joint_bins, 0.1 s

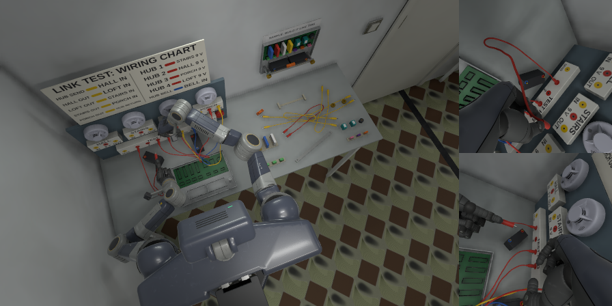R joints -2 81 -57 47 71 -81 -22, 595 64 272, -8 -15 -99, 41 90 -17, 13, tips 17 27 106, 17 67 108, 7 43 74, -10 41 66, -21 39 59. L joints 54 46 -102 119 -9 -86 -129, 516 172 232, 100 -3 3, -4 -32 95, 0, tips 15 -39 125, 16 -55 126, 7 -44 64, -10 -42 57, -22 -42 52. Torso joints 691. Base. Camera -16 -25 1474, 34 -10 -93, -35 -94 -3

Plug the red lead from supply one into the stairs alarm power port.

128 128 128 128 128 128 128 36 128 128 128 128 128 128 128 128 128 128 128 128 128 128 128 122 133 132 116 128 128 125 0 128 128 128 128 128 128 128 128 128 128 128 128 128 128 128 128 128 128 128
